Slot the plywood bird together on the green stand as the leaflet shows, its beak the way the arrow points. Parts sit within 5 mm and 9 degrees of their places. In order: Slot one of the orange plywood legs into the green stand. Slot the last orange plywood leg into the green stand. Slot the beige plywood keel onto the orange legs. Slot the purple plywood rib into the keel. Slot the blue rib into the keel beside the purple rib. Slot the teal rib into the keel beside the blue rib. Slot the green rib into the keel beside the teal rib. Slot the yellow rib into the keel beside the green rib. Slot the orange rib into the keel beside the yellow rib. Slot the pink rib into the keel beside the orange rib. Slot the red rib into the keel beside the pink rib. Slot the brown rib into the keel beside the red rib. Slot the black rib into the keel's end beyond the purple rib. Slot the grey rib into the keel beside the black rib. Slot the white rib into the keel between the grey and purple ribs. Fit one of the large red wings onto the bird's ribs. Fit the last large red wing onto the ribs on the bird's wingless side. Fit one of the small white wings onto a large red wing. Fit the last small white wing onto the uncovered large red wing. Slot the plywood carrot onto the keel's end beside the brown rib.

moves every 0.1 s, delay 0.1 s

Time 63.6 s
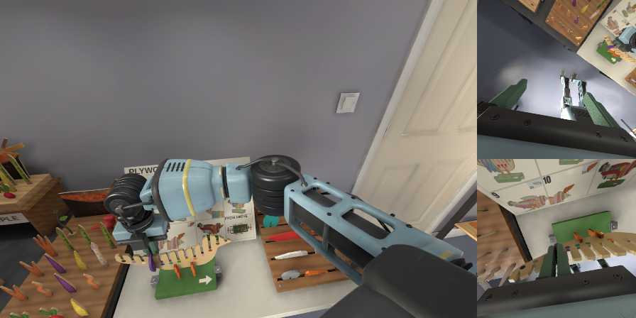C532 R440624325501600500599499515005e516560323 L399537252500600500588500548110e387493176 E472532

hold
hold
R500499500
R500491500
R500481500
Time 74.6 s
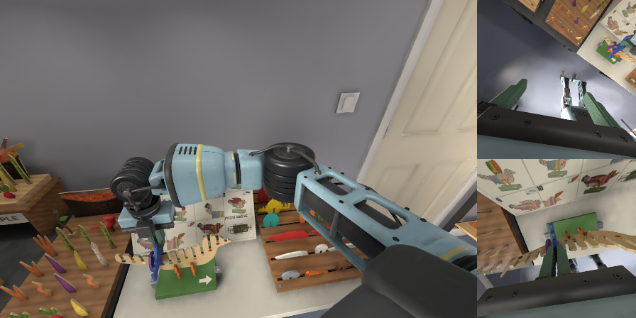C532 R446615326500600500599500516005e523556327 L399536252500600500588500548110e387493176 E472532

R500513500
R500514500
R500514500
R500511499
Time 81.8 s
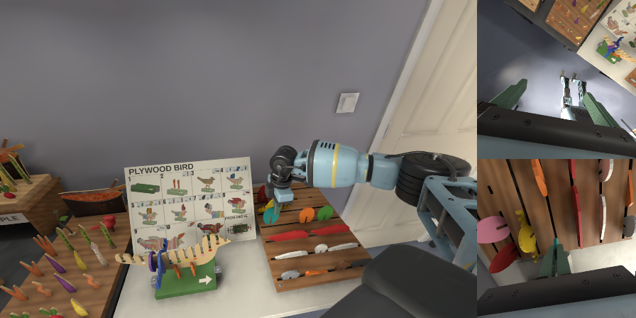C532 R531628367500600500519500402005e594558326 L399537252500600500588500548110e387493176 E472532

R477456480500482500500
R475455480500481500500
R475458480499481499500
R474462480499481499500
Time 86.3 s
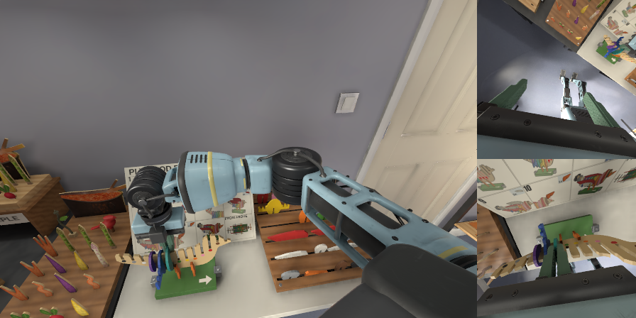C532 R451622327501600501599499516005e527559329 L399537252500600500588500548110e387493176 E472532

R500506500
R500503500
R500502500
hold
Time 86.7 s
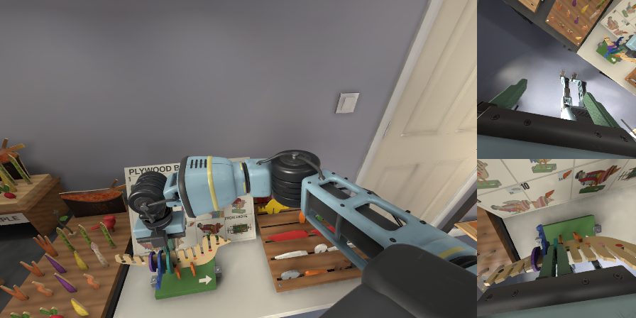C532 R451624327501600501599499516005e527560329 L399537252500600500588500548110e387493176 E472532

hold
R500501500500501500510
R500501500500501500505
hold
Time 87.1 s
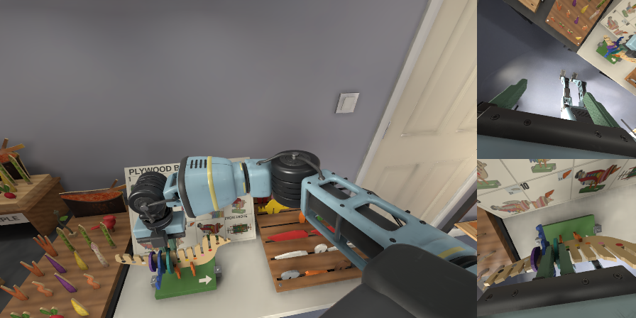C532 R451625327501600501599499515012e527560329 L399537252500600500588500548110e387493176 E472532

hold
R500494500
R500485500
R500478500
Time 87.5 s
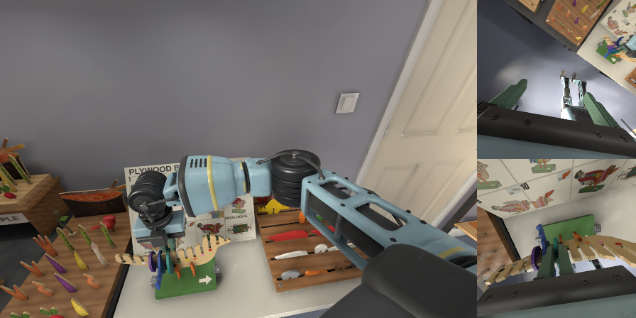C532 R451623327501600501599499515009e527560329 L399537252500600500588500548110e387493176 E472532

R500476500
R507474502500502500500
R518471507500506500500
R531476512500510500500
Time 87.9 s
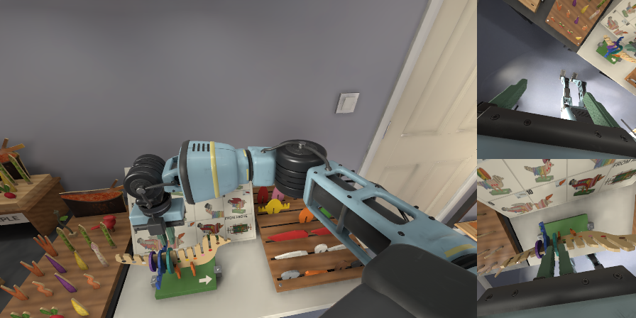C532 R454612327500600501599500513009e529555330 L399537252500600500588500548110e388493176 E472532

R543485517500514500500
R550493519500517500518
R552498519499517500500
R551502519499517500500
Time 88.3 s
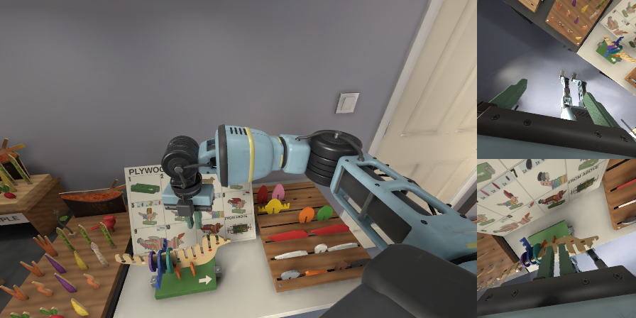C532 R472606334500600501600500491018e546551334 L399537252500600500588500548110e387493176 E472532

R551505519500517500500e550499500
R552505519500517500500e549498496
R552505519500518499500
R551504520500518499500
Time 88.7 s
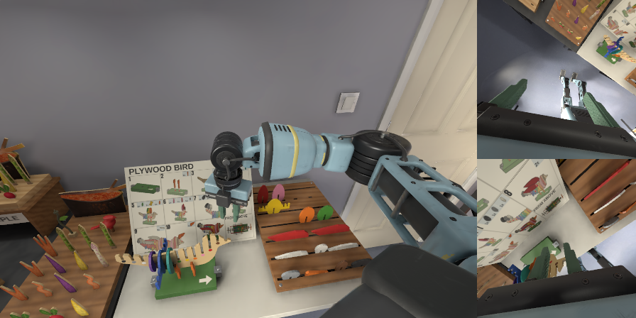C532 R495607343500600500594500466027e569551334 L399537252500600500588500548110e387493176 E472532

R552506519499517500500
R551504519500517500500
R552504519500517500500
R551505519500517500500
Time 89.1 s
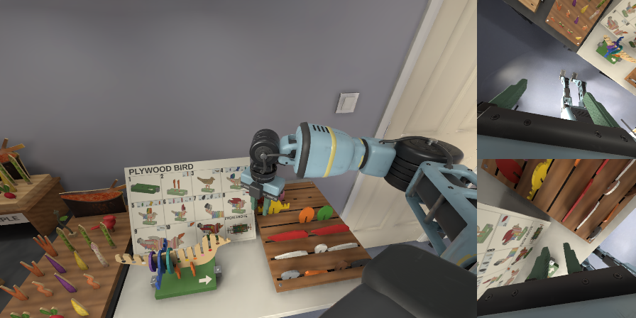C532 R517610351500600500582500442027e588552329 L399537252500600500588500548110e387493176 E472532

R551505519500517500500
R552505519500517499500
R552504520500517499500
R551504520500517500500
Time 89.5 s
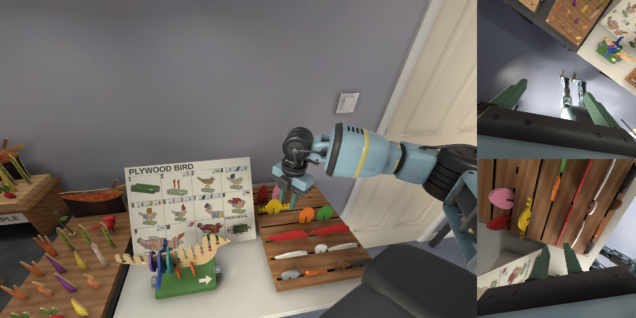C532 R540612360500600500564500423027e604553321 L399537252500600500588500548110e387493176 E472532

R551505519500517500500
R552506519500517500500
R551507519500517500500
R550509518500517500500
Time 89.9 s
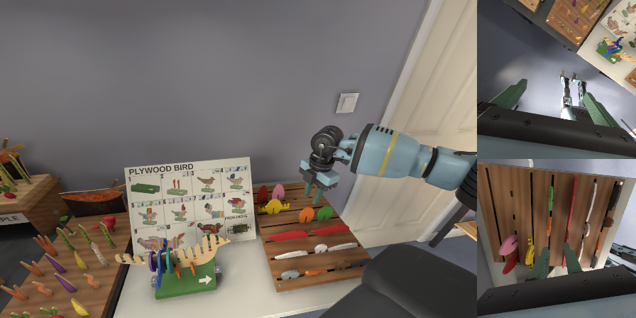C532 R562614368500600500542500409027e613553313 L399537252500600500588500548110e387493176 E472532

R549513518501517500500
R543517516501514500500
R533521512500511499500e502500498
R521522508500507499500
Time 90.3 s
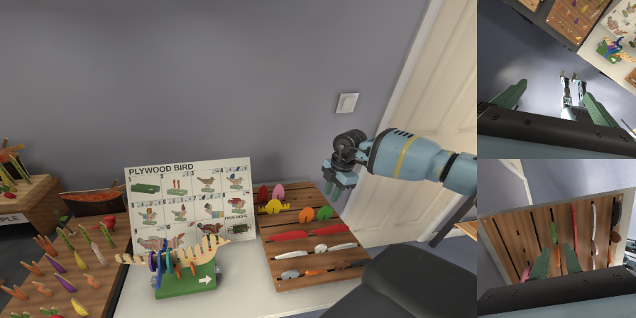C532 R582620375500600500520500402027e618554308 L399537252500600500588500548110e387493176 E472532

R509519505500503500500
R503515501500501500500
R501509500
R500504500
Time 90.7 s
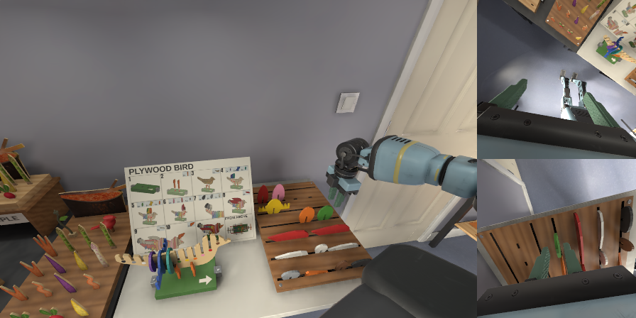C532 R586628377500600500515500401027e617554309 L399537252500600500588500548110e387493176 E472532

hold
hold
hold
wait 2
R499507500
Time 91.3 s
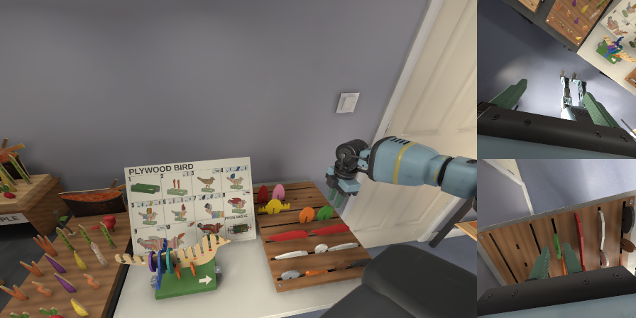C532 R586628377500600500516500401027e617554309 L399537252500600500588500548110e387493176 E472532

R498514500
R498517500
R499516501
R501513500
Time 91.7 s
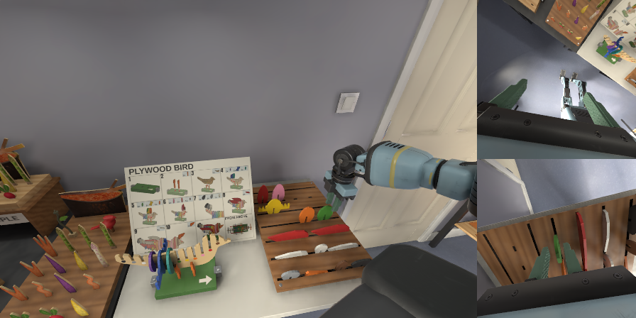C532 R586634377500600500516500401027e616556310 L399537252500600500588500548110e387493176 E472532

R501509500
R500505500
hold
hold
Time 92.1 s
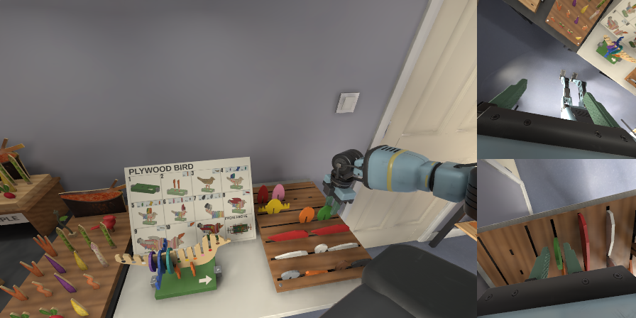C532 R586637377500600500516500401027e615557311 L399537252500600500588500548110e387493176 E472532

R500500500500500500472
hold
hold
hold
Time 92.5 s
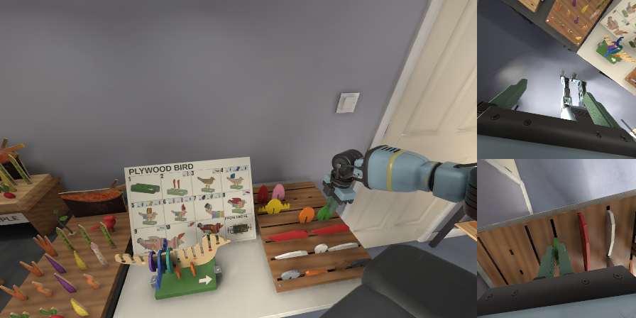C532 R586637377500600500516500401005e615557311 L399537252500600500588500548110e387493176 E472532

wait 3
R500495500
R500489500
R500484500
R500481500
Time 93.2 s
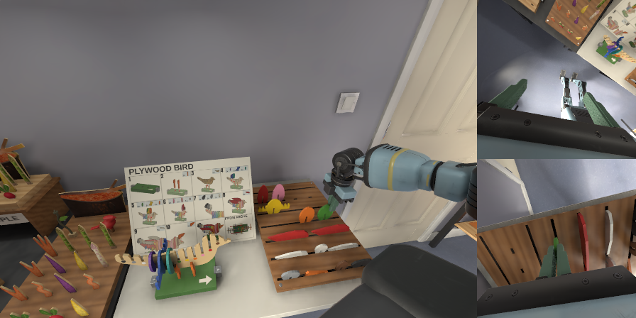C532 R586635377500600500516500401005e616556310 L399537252500600500588500548110e387493176 E472532

R498472499
R495464498500499500500
R489456496500496500500
R483453493500494500500
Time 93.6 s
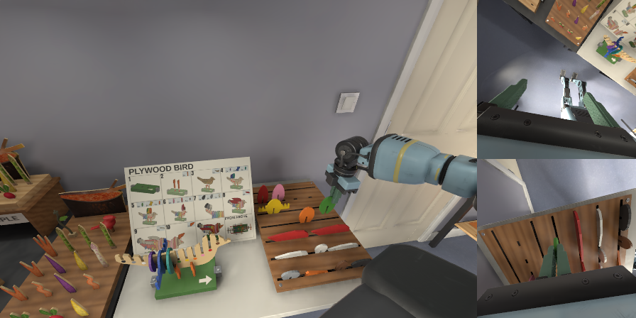C532 R585623376500600500516500401005e618554309 L399537252500600500588500548110e387493176 E472532

R475456490500491500500
R467461487500488500500
R459470485500486500500e491492510
R454477483500484500500
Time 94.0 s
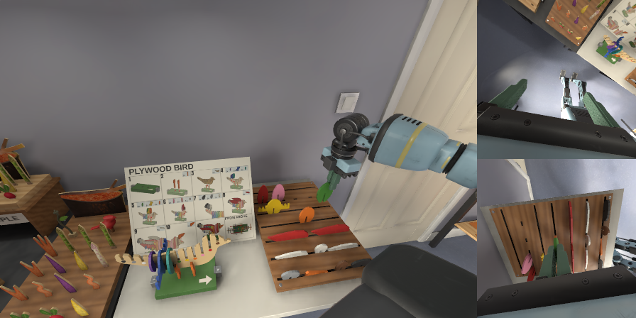C532 R574604372500600501529501404005e618551309 L399537252500600500588500548110e387493176 E472532

R451484482499483500500
R450489481499483500500
R450491481500483500500
R450491481500482500500
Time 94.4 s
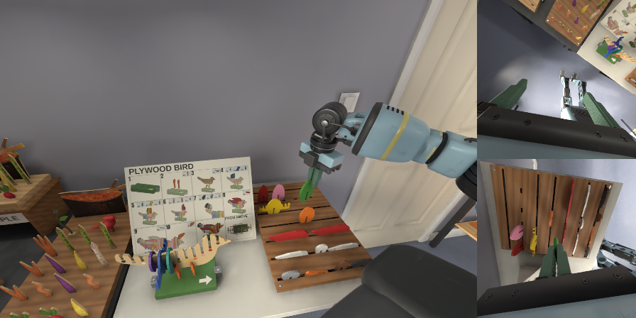C532 R553596364500600500552500414005e611548315 L399536252500600500588500548110e387493176 E472532

R450491481500482500500
R450492481500483500500e471495519
R449492481500483500500e469493518
R449491481500482500500e465493518
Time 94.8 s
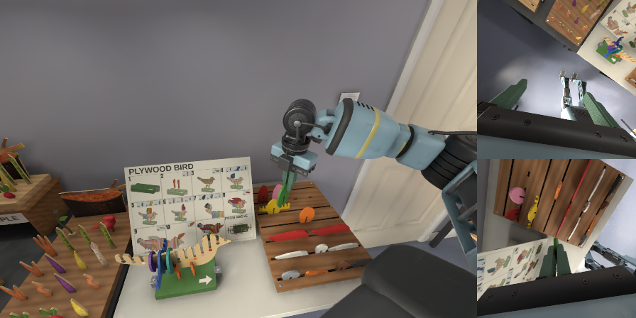C532 R532593356501600501573500431005e600547323 L399536252500600500588501548110e387493176 E472532

R450492480499482500500e463494517
R450492480499483501500
R449491481500483501500
R450491481500482500500
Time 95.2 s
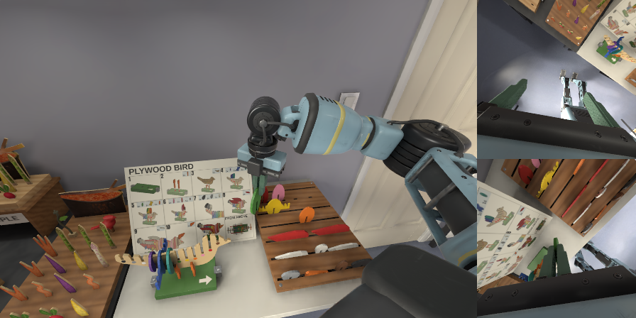C532 R510589347500600500588500453005e584544330 L399537252500600500588501548110e387493176 E472532

R450491481500482500500
R449491481500483501500
R449493481500483501500
R450495481500482500500e452493499
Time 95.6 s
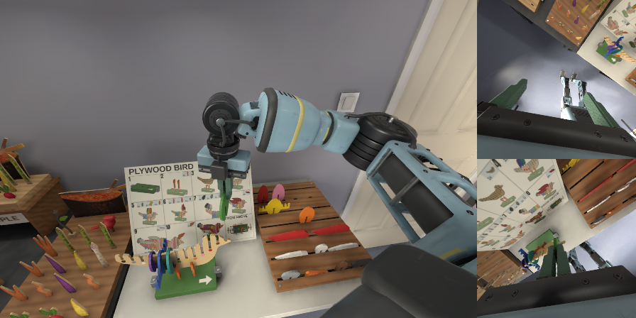C532 R488585339500600500597500478005e563542334 L399536252500600500588501548110e388493176 E472532

R450500481501482500500e452494496
R452507481501483500500
R460518484500486500500
R470525489500490501500
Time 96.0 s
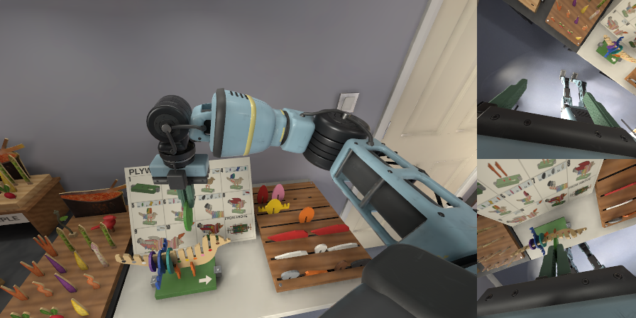C532 R466586331500600501600500504005e542541333 L399537252500600500588501548110e387493176 E472532

R483527494500494501500
R492523497500497501500
R497518499
R500513500
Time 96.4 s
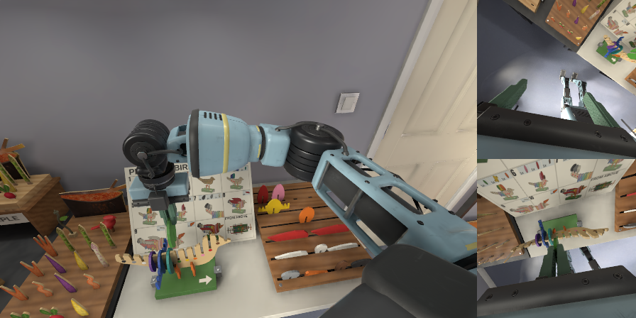C532 R457596328500600501599500515005e534546331 L399537252500600500588501548110e387493176 E472532

R501508500
R500505500
hold
R500501500
